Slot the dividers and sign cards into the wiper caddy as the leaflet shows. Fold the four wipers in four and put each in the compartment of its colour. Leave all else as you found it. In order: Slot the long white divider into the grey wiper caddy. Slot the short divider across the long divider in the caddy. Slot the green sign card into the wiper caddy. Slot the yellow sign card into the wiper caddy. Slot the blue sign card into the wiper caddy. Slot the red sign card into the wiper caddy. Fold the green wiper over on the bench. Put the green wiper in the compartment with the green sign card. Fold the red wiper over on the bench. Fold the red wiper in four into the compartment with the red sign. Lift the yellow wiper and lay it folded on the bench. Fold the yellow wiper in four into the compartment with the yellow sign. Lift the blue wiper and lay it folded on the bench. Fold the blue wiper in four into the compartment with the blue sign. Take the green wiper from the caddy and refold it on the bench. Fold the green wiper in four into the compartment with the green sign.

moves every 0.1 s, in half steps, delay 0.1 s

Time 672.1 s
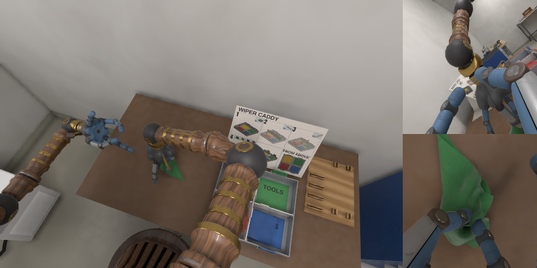C562 R459759349500600500405500532000t500493679i616500677m500512680r384500677e536640299 L417705356592474470469500405028t500524679i646500657m500477679r354500658e330697278

R501486498
R501492498
hold
hold
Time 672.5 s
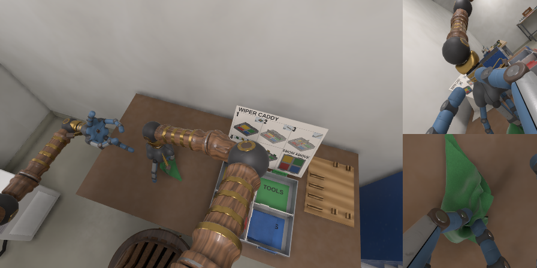C562 R459757349500600500405500532000t500493679i616500677m500512680r384500677e537639299 L417705356592474470469500405028t500524679i646500657m500477679r354500658e330697278

R503492495
R507484494
R514472491e515480501
R520460487e524474496
R521450485e529470493
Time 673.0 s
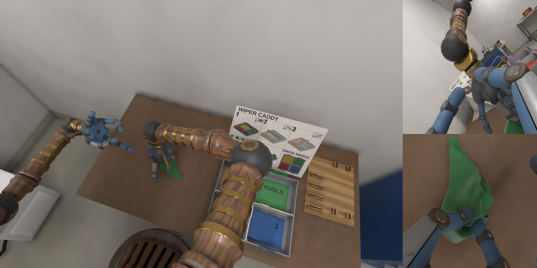C562 R461752348500600500405500532000t500493679i616500677m500512680r384500677e541635298 L417705356592474470469500405028t500524679i646500657m500477679r354500658e330697278

R525446484e533464492
R525444484
R527442483
R527442483
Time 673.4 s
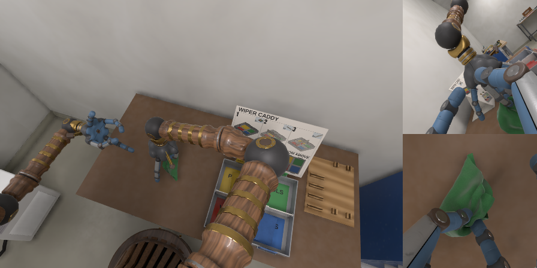C562 R466740345500600500405500532000t500493679i616500677m500512680r384500677e549627296 L417705356592474470469500405028t500524679i646500657m500477679r354500658e330697278

R525444484
R523442484e528460489
R521442485e526460490
R520440487e524466488
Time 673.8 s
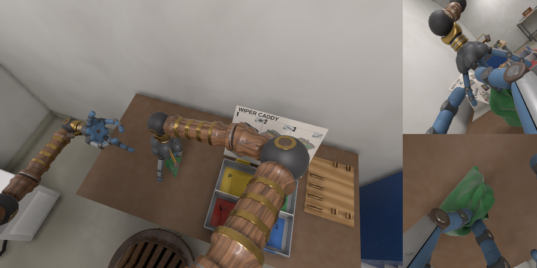C562 R471727342500600501405500532000t500493679i616500677m500512680r384500677e556618292 L417705356592474470469500405028t500524679i646500657m500477679r354500658e330697278

R516440488e524462488
R516438490e519460492
R510438489e517464492
R506436490e515464492
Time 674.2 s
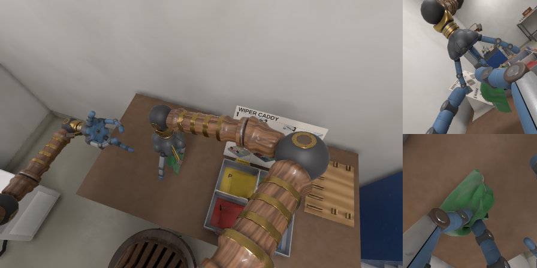C562 R475714340500600501405500532000t500493679i616500677m500512680r384500677e561610290 L417705356592474470469500405028t500524679i646500657m500477679r354500658e330697278

R506438492e513466493
R503438493e507468496
R503436493e507466496
R501436494e507462496
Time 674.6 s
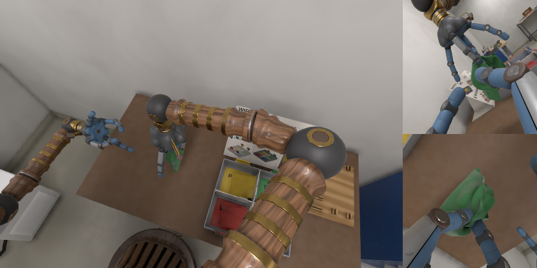C562 R476700339500600500405500532000t500493679i616500677m500512680r384500677e563602289 L417705356592474470469500405028t500524679i646500657m500477679r354500658e330697278

R501436496e507462494
R503436493e505466495 Le502494508
R503438493e505468495
R503438493e503468495
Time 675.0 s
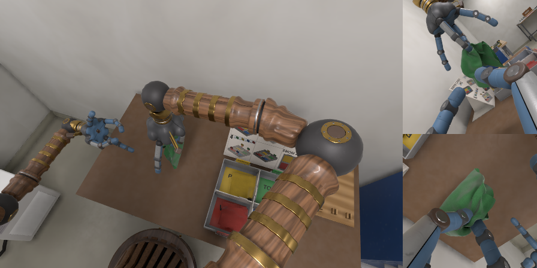C562 R476686338500600500405500532000t500493679i616500677m500512680r384500677e565593287 L417705356592474470469500405028t500524679i646500657m500477679r354500658e331697278

R503436493e501466496
R501436494e504466493
R501436494e503466493
R503436493e503470493
